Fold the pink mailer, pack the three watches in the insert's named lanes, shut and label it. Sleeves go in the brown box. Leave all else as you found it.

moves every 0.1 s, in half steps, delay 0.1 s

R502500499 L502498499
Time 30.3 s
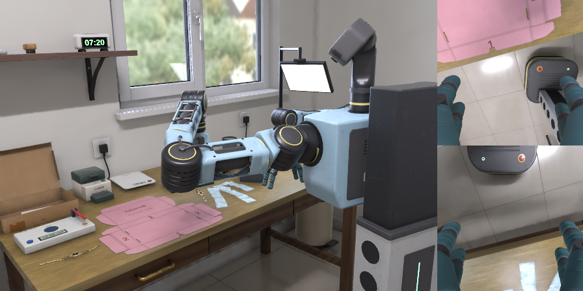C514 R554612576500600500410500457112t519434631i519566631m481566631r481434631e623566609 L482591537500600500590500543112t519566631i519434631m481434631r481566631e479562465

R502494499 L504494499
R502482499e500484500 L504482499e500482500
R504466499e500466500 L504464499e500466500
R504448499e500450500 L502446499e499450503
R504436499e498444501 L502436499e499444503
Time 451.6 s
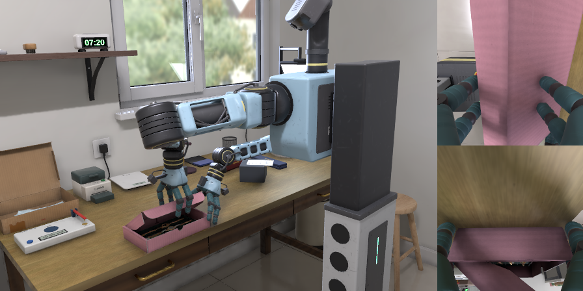C514 R479637567457581461568500426112t519429629i519571629m481576626r481424626e572580617 L462618539500600500432500573067t518542631i519458631m481458631r481542631e466538469

Rm500450510r500550510 L485508519474500476500t501499500
Rr500551510 L487516515485500487500t500498500i500502500m500503500r500497500
Rm500449510 L491526511498500500500t500495500i500511500m500511500r500492500
L498528502513500513500t500494500m500510500r500491500
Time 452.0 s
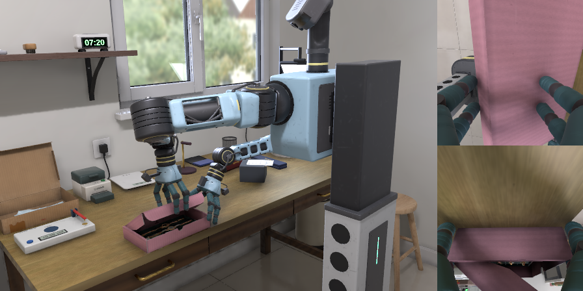C514 R479637567457581461568500426112t519429629i519571629m481576626r481424626e572580617 L461619542510599489432515572070t519541631i519455631m481455631r481541631e462537477

Rr500551510 L506530494522500522500t500494500i500511500m500511500r500491500
L509534491528500526500t500493500i500512499m500512499r500491500
L511536489528500526500t500496500i500508499m500508499r500494500
L511530491t500498500i500504499m500504499r500497500
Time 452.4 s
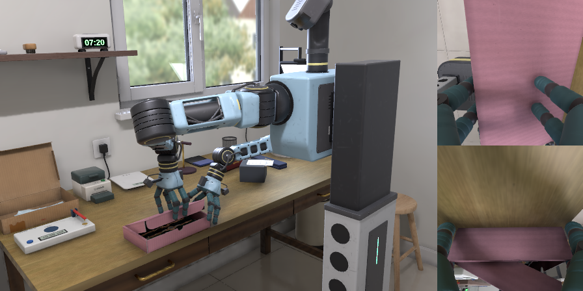C514 R479637567457581461568500426112t519429629i519571629m481576626r481424626e572580617 L460623542501600499432501573058t519535631i519461631m481461631r481535630e464538473

L511522491506500504500t500500501i500501500m500502500r500499500
L515514487491500489500m500501500r500500501
L517508483481500483500t500500501i500501500m500501500
L515504487481500483500t500499500i500501500m500501500r500499500
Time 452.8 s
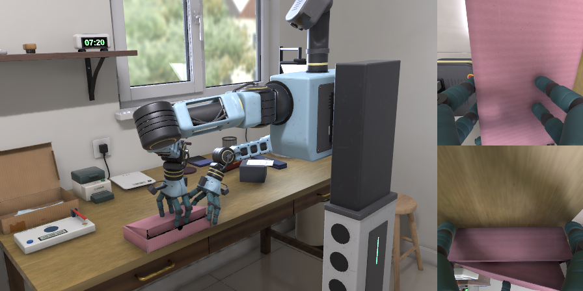C514 R479637567457581461568500426112t519429629i519571629m481576626r481424626e572580617 L462627541494600506432491573060t519537631i519461631m481460631r481536631e466539468

L511502491i500501500m500501500r500498500
Lt500501499i500499500m500499500r500502500
Lt500501500r500502500
hold
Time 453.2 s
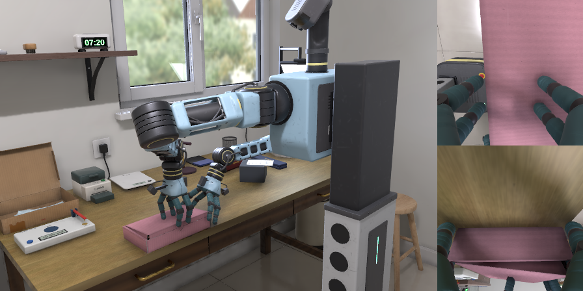C514 R479637567457581461568500426112t519429629i519571629m481576626r481424626e572580617 L463627539501600499432501573062t519540631i519461631m481461631r481538631e465539471

Lr500501500
R502500500500500500500
hold
hold
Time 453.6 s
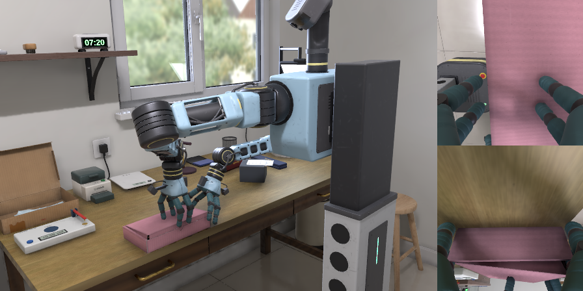C514 R479636567457581460568500426112t519429629i519571629m481576626r481424626e572580617 L464627539501600499432502573064t519541631i519460631m481460631r481540631e465539471

hold
R502500500500500500500
hold
hold
hold
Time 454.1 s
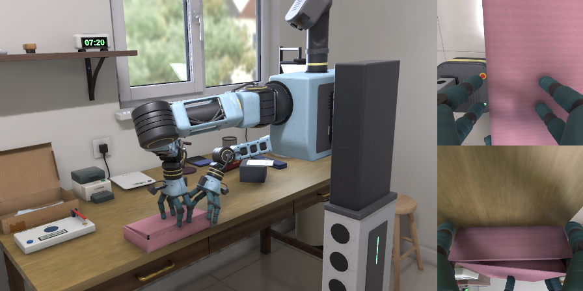C514 R479636567458581460568499426112t519429629i519571629m481576626r481424626e572580617 L463627539501600498432502573064t519541631i519460631m481460631r481540631e465539471

hold
Rt500490492i500510492m500462508r500537508
Rt500482488i500518488m500474508r500526508
Rm500477508r500523508
Rm500480508r500520508
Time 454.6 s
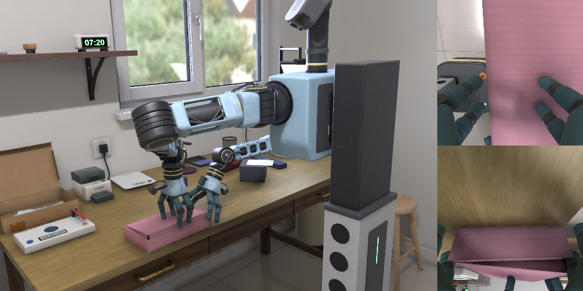C514 R479636567458581460568499427112t519417621i519582622m481576625r481424626e572580617 L463627539501600498432502573064t519541631i519460631m481460631r481540631e465539471

Rm500482508r500517507
Rm500485507r500514506 Li500499500
Rm500488506r500512506
Rm500490505r500509505
Rm500492504r500506503
Rm500495503r500504502
Rm500497501r500502501
Rm500499500r500500499
Rm500502499r500498499
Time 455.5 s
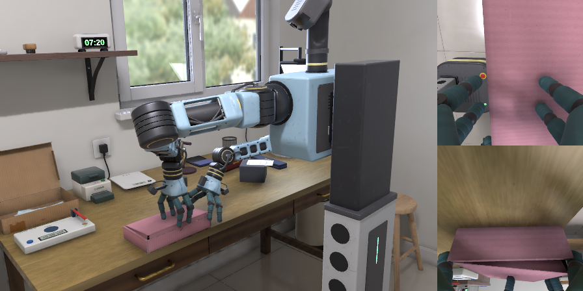C514 R479636567458581460568499427112t519411617i519588617m481578625r481422625e572580617 L463627539501600498432502573065t519541631i519460631m481460631r481540631e465539471

R502498500m500504498r500496498
Rm500505497r500495497
Rm500506496r500493495
Rm500507495r500493495 Lt500501500i500499500m500498500r500501500
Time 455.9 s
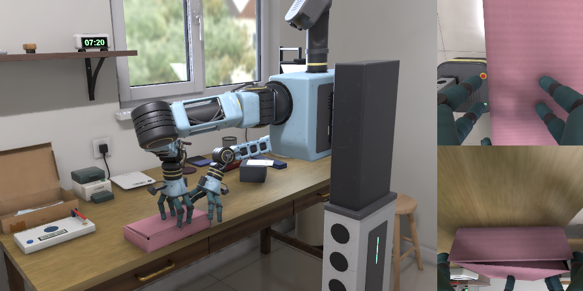C514 R479636567458581460568499426112t519411617i519588617m481582622r481418622e572580617 L463627539501600498432502573065t519541631i519460631m481460631r481540631e465539471

hold
Rm500504497 L502502500
L502506500i500499500
R506496502502500500500r500499499 L502508500
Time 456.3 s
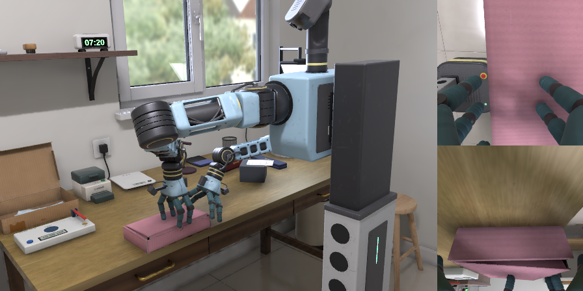C514 R479636567458581460568499426112t519411617i519588617m481588618r481412618e572580617 L464627539502600498432503573066t519542631i519459631m481459631r481541631e465539471

R510488507 L502510498
R517478513 L502508498
R523464520502500502500
R527456520
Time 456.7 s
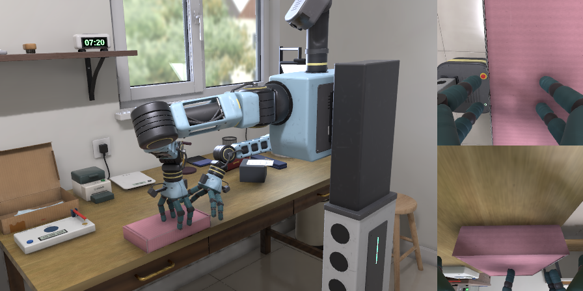C514 R480634568458582461568500426112t519411617i519588617m481588618r481411617e573580619 L464629538502600498432503573067t519542631i519459631m481459631r481541631e464539471

R526454522
R523460520
R519466515
R513476509
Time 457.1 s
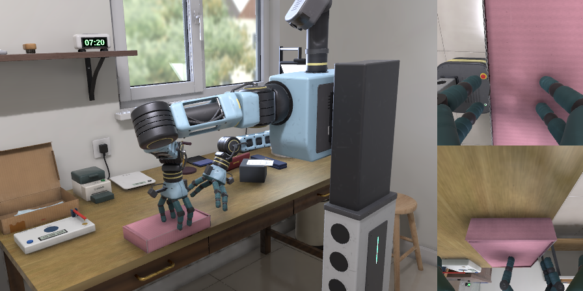C514 R484627572457582462568501426112t519411617i519588617m481588618r481411617e578578625 L464629538502600498432503573067t519542631i519459631m481459631r481541631e464539471

hold
hold
hold
hold
Lt500499500 E492498
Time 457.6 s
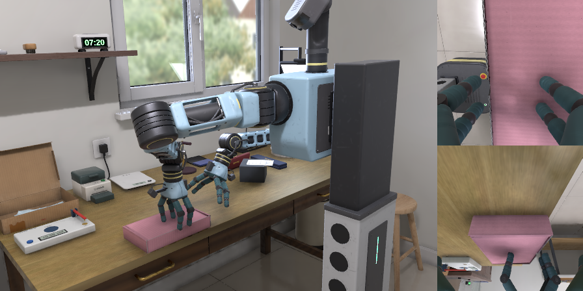C514 R485625572457582461568501426112t519411617i519588617m481588618r481411617e578577626 L464629538502600498432502573067t519542631i519459631m481459631r481541631e464539471

E469492
E436484
E403476
E381470
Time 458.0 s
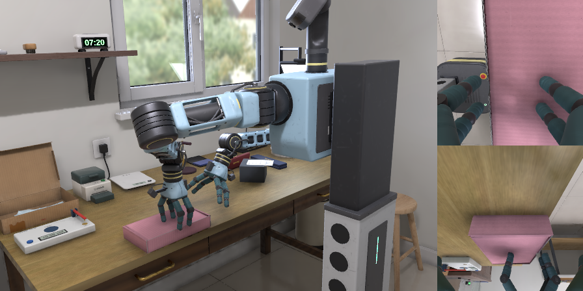C514 R485625572457582461568501426112t519411617i519588617m481588618r481411617e578577626 L463629538502600498432502573067t518542631i519459631m481459631r481541631e464539471

E374469
E386471
E413478
hold
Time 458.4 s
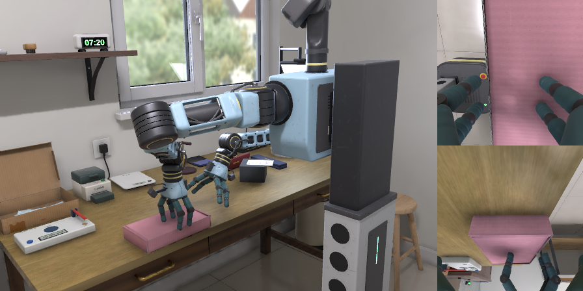C514 R485625572457582461568501426112t519411617i519588617m481588618r481411617e578577626 L463629538502600498432502573067t518542631i519459631m481459631r481541631e464539471

hold
L503500500
hold
hold
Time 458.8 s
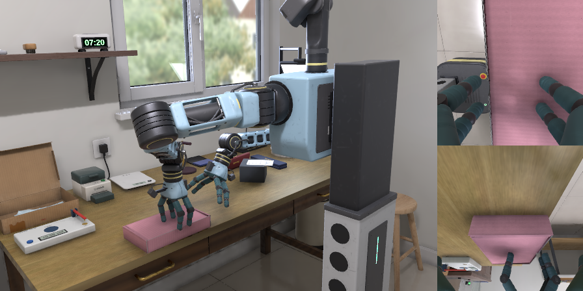C514 R485625572457582461568501426112t519411617i519588617m481588618r481411617e578577626 L463629538502600498432502573067t518542631i519459631m481459631r481541631e464539471

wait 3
Rt500504503i500496503m500496503r500504503
Rt500512508i500489508m500488508r500512508
Rt500519512i500481512m500481512r500519512
Rt500518511i500481511m500481511r500519511
hold
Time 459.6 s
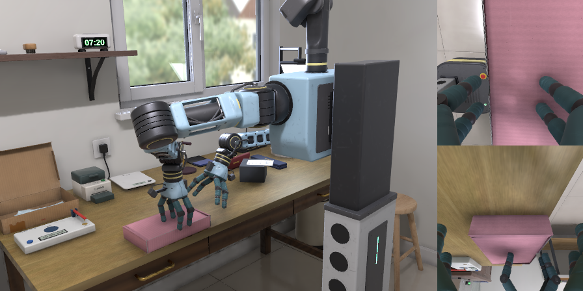C514 R485625572457582461568501426112t519428628i519574627m481574628r481426627e578577626 L464629539502600498432502573066t519542631i519459631m481459631r481541631e464539471

Rt500506503
hold
Rr500502501
R508496506497498503500t500509500i500490500m500491500r500510500 L503494500
R528486526485492508500t500512500i500487500m500487500r500513500 L503476500
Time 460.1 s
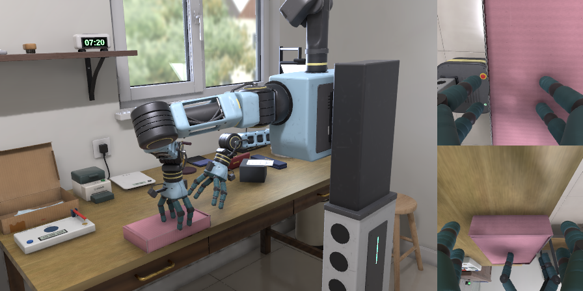C514 R485625572457582461568501426112t519434631i519567631m481567631r481433631e578577626 L464629539502600498432502573066t519542631i519459631m481459631r481541631e464539471

R549474550475488517500t500511500i500487500m500488500r500512500 L503458500
R572462572466486528500t500511500i500488500m500489500r500512500 L503444500
R585456587464488537500t500511500i500488500m500488500r500512500 L501442499
R593456596466492546500t500511500i500488500m500488500r500512500 L488448495
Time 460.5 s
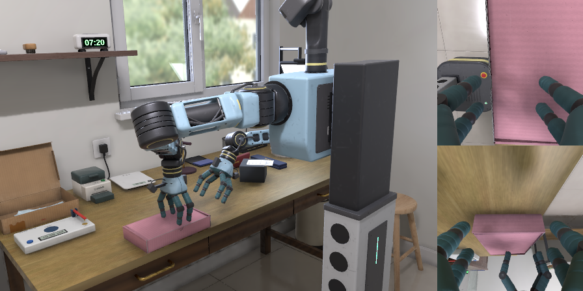C514 R493621580452571448572498431086t519449631i519551631m481552631r481448631e595579634 L464623539502600498432502573066t519541631i519459631m481459631r481541631e466538468

R596458602472498549500t500511500i500488500m500489500r500512500 L474456491501500501500
R597462604481506551500t500511500i500488500m500489500r500512500 L461460486
R597466604490512552500t500511500i500488500m500488500r500512500 L451458484
R599472602500518551500t500512500i500488500m500488500r500512500 L449456481
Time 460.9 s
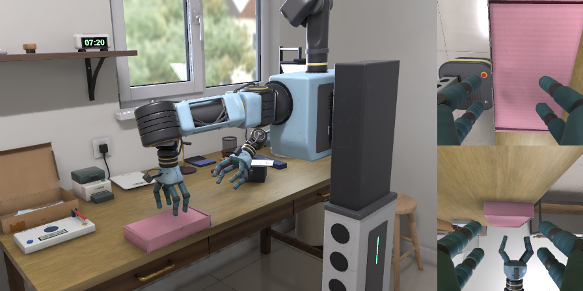C514 R506615594439550439573505432062t519461631i519539631m481541631r481460631e615579636 L460616538501600499432502573066t519541631i519459631m481458631r481541631e468538466

R600478604507522550500t500512500i500488500m500488500r500512500 L446454481
R600482604517526546500t500506500i500490500m500488500r500511500 L444454482501500501500
R601488603526530541500t500506500i500495500m500495500r500505500 L447456483
R601492603535532536500i500496500m500495500r500504500 L449458484
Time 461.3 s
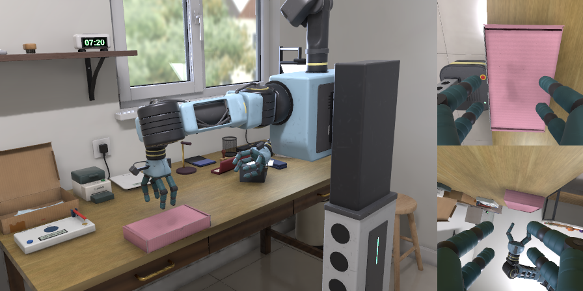C514 R521610611421532447561525425036t519474632i519526631m481527631r481474631e639576632 L451609535501600499432502573066t519541631i519459631m481458631r481541631e470537463

R602498600541534531500t500505499i500495499m500495499r500505499 L456462486500500503500
R600502598549532526500t500501500i500499500m500498500r500502500 L462468488
R602506597555532520500i500499500m500499500 L475476490500500503500
R600510595559530515500 L486486493
